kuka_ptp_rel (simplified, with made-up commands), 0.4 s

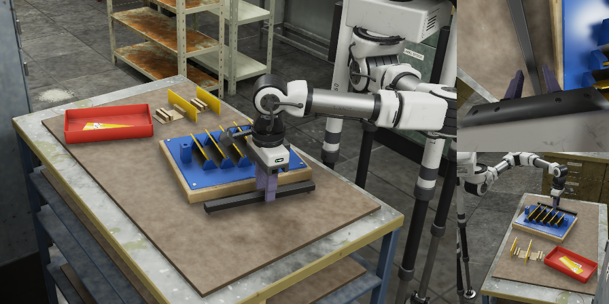R joints -55 99 82 109 79 95 155, 706 0 47, -1 1 -100, -50 -87 0, 39. Torso joints 592. Base. Camera 1550 567 750, -67 -53 -52, -63 78 2

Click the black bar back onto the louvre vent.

PTP_REL {A1 0.20, A2 -0.87, A3 1.25, A4 0.26, A5 1.13, A6 -0.82, A7 -0.20}
GRIP(0.3)
